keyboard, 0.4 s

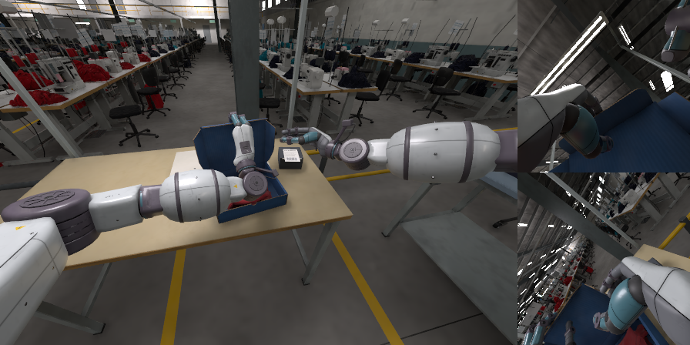R 105 316 603, -97 11 20, 21 16 96, 45, tips 21 25 153, 30 91 155, 6 90 154. L -84 286 619, -37 7 93, 2 100 -7, 35, tips 22 -32 153, 29 -87 153, 6 -87 154. Base. Camera 574, 0 63 77, 100 0 0

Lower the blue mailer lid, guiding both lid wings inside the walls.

L> d2 r7 s7 l1 z18 thumb 0 6 0 index 0 -1 2 middle 0 -3 1
